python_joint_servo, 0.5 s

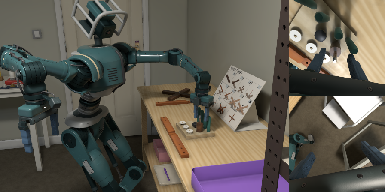R joints 44 123 -54 84 113 -88 -31, 196 -670 275, 0 0 -100, 0 -100 0, 110. L joints 91 16 -102 69 95 -79 116, 547 70 100, 0 0 -100, 89 -45 0, 52. Torso joints 369. Base. Camera 781 -1296 659, -35 89 -31, 93 36 -3
right.servo_j([0.769, 2.149, -0.935, 1.470, 1.981, -1.540, -0.550])
right.gripper.move(0.110)
left.servo_j([1.581, 0.273, -1.781, 1.206, 1.656, -1.380, 2.027])
left.gripper.move(0.052)
torso.move(0.369)
base.move(0.000, 0.000, 0.000)

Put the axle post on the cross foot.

right.servo_j([0.769, 2.149, -0.936, 1.470, 1.980, -1.538, -0.549])
left.servo_j([1.509, 0.257, -1.814, 1.188, 1.613, -1.306, 2.035])
